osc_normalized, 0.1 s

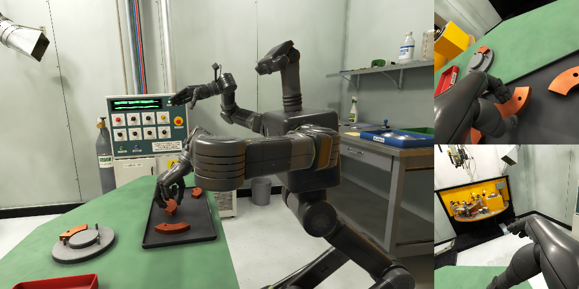R 437 -206 338, 62 52 -59, 76 -60 27, 96, tips 15 -12 123, 21 106 124, 4 106 125, -13 107 122, -28 104 102. L 459 119 39, -1 0 -100, -95 -31 1, 26, tips 16 -26 124, 23 -67 125, 6 -67 125, -10 -40 60, -21 -40 54. Base. Camera 339 839 371, -4 -98 -21, -100 5 -4

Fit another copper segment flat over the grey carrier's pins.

[0.000, 0.000, 0.000, 0.000, 0.000, 0.000, -1.00, 0.000, 0.000, 0.000, 0.000, 0.000, 0.000, 0.000, 0.000, 0.000, 0.000, 0.000, 0.000, 0.000, 0.000, 0.000, 0.106, 0.064, 0.045, -0.002, 0.006, 0.082, 0.76, 0.000, 0.000, 0.000, 0.000, 0.000, 0.000, 0.000, 0.000, 0.000, 0.001, -0.006, -0.016, -0.002, -0.005, -0.008, 0.000, 0.000, 0.000]
